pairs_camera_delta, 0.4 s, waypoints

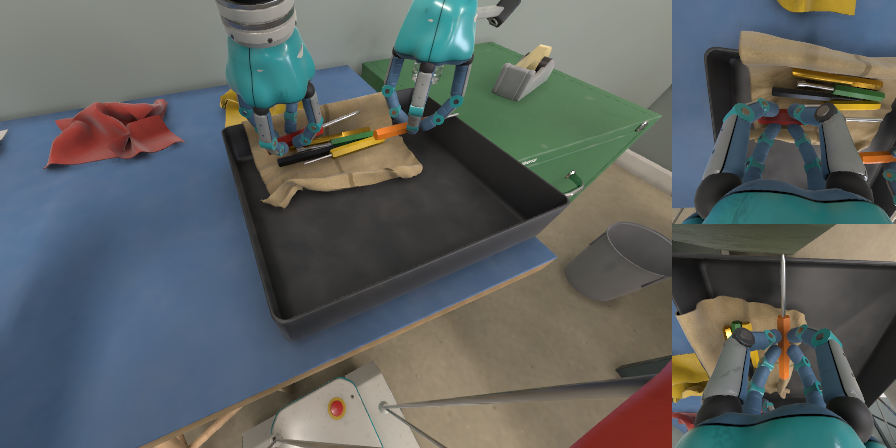R 105 -138 337, 0 63 78, -34 73 -59, 13, tips 0 -13 122, 14 0 122, 0 14 122, -14 0 122. L -65 -113 329, -2 41 91, 26 -88 40, 16, tips 0 15 123, 17 0 123, 0 -14 123, -15 0 122. Base. Head -26 52. Camera 253, 0 -62 -78

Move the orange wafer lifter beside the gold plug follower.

R: position x=-1 y=+0 z=+1 rotation rx=+0.0 ry=-0.1 rz=-0.1 grip=-12 thumb thumb_x=+0 thumb_y=+9 thumb_z=-5 index index_x=-19 index_y=+2 index_z=-12 middle middle_x=+0 middle_y=-18 middle_z=-11 ring ring_x=+17 ring_y=+2 ring_z=-9 | L: position x=+9 y=+7 z=+23 rotation rx=-0.2 ry=+0.1 rz=-0.1 grip=-15 thumb thumb_x=+0 thumb_y=-15 thumb_z=-8 index index_x=-22 index_y=+0 index_z=-13 middle middle_x=+1 middle_y=+21 middle_z=-13 ring ring_x=+23 ring_y=+0 ring_z=-15 | base forward=+0 left=+0 turn_left=+0.0 | head pan=+0.2 tilt=+0.0
